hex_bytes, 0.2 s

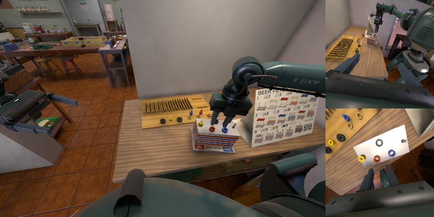R 221 327 279, 0 100 -1, 97 0 -25, 34. L -322 245 242, 96 29 -3, -3 2 -100, 110. Base. Camera 503, 0 67 74, 100 0 0

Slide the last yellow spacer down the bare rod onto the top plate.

800800800800800800B0880080080080080080000081382C7CF
